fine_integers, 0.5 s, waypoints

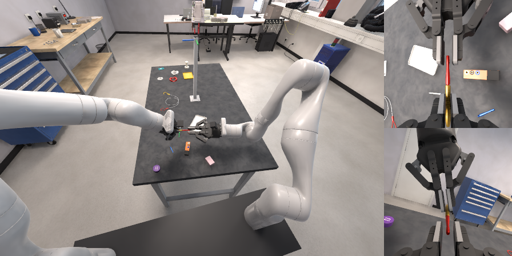R 468 -131 159, 27 96 -1, 90 -25 36, 14. L 477 -49 179, 33 -51 -79, -84 22 -49, 6. Camera 20 -19 704, 64 -16 -75, -24 -97 0
46754,-13110,15944,-12629,-13835,-16561,1398,47704,-4885,17945,16752,-24375,10080,576

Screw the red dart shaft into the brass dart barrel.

46727,-13035,15936,-10511,-16847,-18847,1400,47668,-4964,17987,16732,-24384,10091,0
